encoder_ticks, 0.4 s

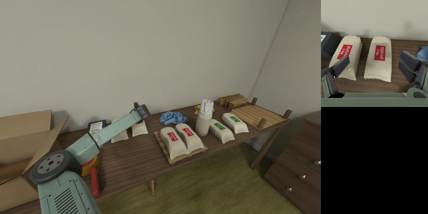R joints -35 90 86 98 138 75 -72, 928 -116 137, 79 5 -62, 7 -100 0, 120. Torso joints 598. Base. Camera 241 -33 594, 81 -32 -48, -37 -93 0
1654,3073,3021,3163,3619,2903,1230,120,598,0,0,2048

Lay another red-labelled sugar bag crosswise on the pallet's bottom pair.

1660,3069,3024,3144,3619,2883,1245,120,598,0,0,2048
